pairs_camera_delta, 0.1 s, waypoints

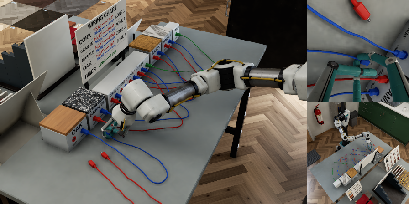R -161 129 1322, -38 53 76, -73 -67 11, 21, tips 0 37 173, 7 1 200, -7 1 200. Base. Camera 936, 0 -78 -62

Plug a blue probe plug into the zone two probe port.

position x=+1 y=+2 z=+2 rotation rx=-0.1 ry=+0.2 rz=-0.2 grip=+2 thumb thumb_x=+0 thumb_y=+0 thumb_z=-1 index index_x=-13 index_y=+2 index_z=-5 middle middle_x=+17 middle_y=+2 middle_z=-6 | base forward=+0 left=+0 turn_left=+0.0
